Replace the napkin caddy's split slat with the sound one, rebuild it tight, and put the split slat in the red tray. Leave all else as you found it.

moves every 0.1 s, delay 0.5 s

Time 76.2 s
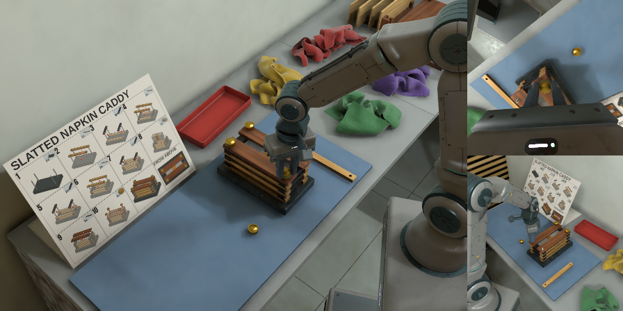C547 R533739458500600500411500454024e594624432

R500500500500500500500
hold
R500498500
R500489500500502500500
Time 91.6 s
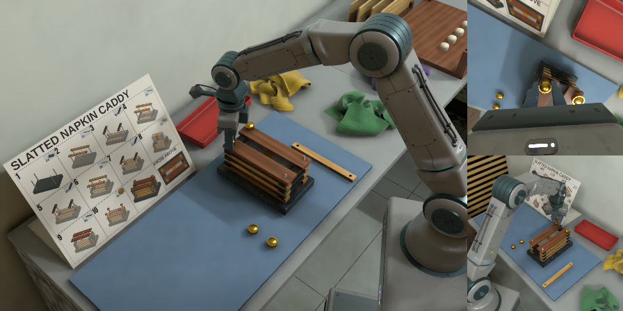C547 R499740486500600500495500600024e569641453

R500498499501444501500
R500498499500443501500
R500498499500447501500
R500498499500466501500
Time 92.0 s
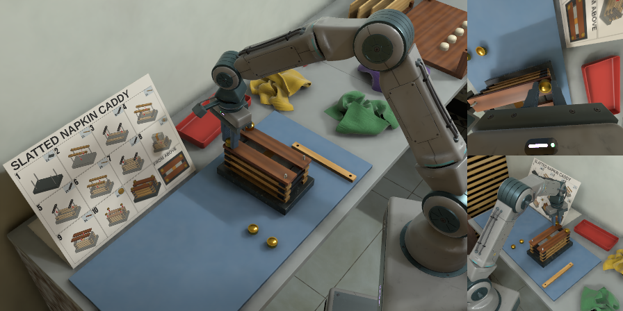C547 R499740486500600500429500571024e571642457

R500498499500487501500
hold
hold
R500498499500504501511
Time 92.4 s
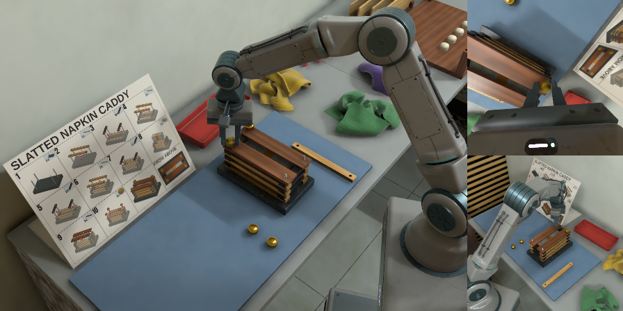C547 R499741486501600500400501496024e574644463

R500498499500512501500
R500499499500530501500
R500501500499547500500
R500501500499555500500
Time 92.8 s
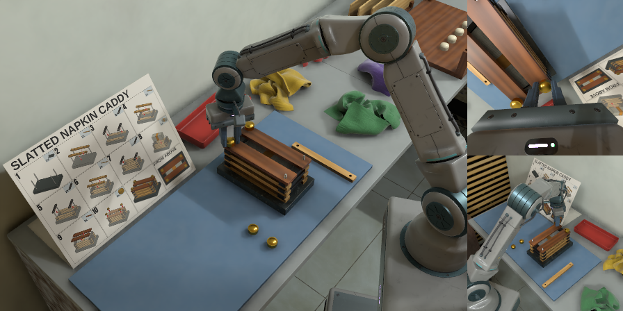C547 R499741486501600500406501466024e575645465

R500500500499557500500e494496489
R500500500500557500500
R500500501500557499500
R500500500499556499500
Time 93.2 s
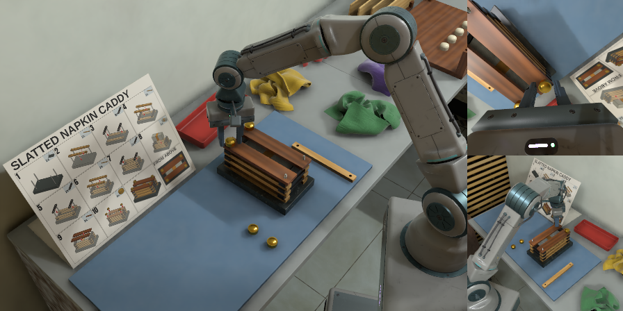C547 R499740485500600500401500486035e575644463

R500500500499556500500
R500500501500557500500
R500500500500557500500
R500500500499557500500
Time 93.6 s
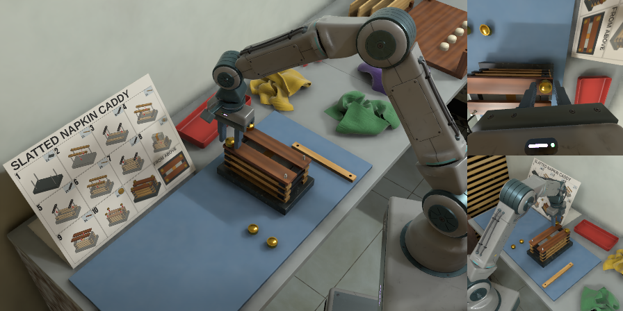C547 R499740486500600500429500570035e571642456

R501500500499557500500
R500500500499557499500
R500500499500556499500
R500500500500556500500
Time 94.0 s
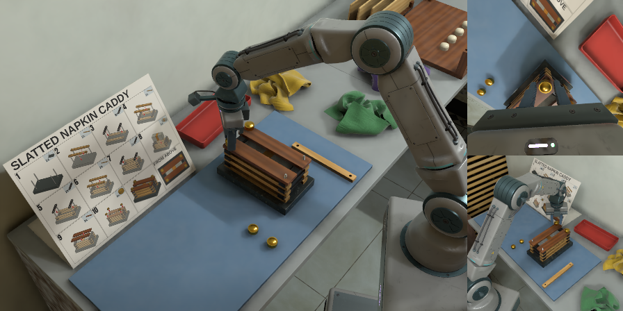C547 R499740486500600500494500600035e568641452

R501500500500557500500
R500500500499557500500
R500500500499557500500
R500500500500557500500e494502490
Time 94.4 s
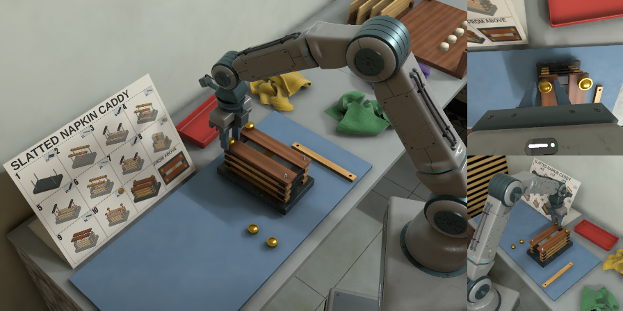C547 R499740486500600500570500571035e565640446

R500500500500557500500
R500500500500556500500
R500500501500556500500
R500500500500557500500
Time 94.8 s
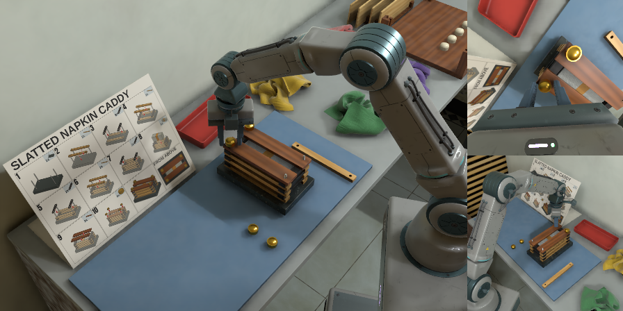C547 R499740485500600500599500486035e561641439

R500500500500557500500
R500500500500557500500
R500500500500553500500
R500500500500533500500
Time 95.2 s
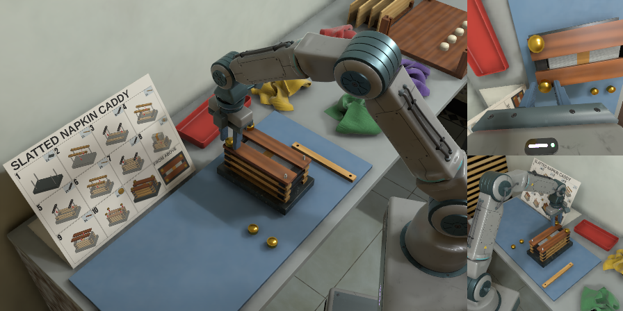C547 R499740486500600500564500423035e559642436

R500500500500512500500
hold
hold
R500500500500496500465
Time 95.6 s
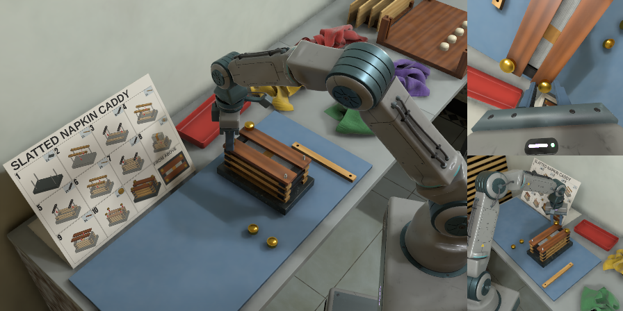C547 R499740486500600500476500403035e554644428

R500500500500489500500
R500500500500471500500
R500500500500454500500
R500500500500445500500
